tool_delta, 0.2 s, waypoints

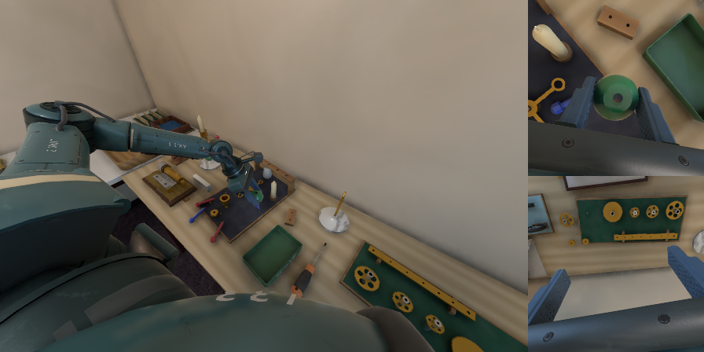R 444 126 31, 0 100 0, -84 0 54, 110. L -25 467 413, 49 87 -6, -13 1 -99, 45. Base. Head 32 42. Camera 584, 0 67 74, 100 0 0

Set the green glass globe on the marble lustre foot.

R500500500 L557496501506501490490 B500500500
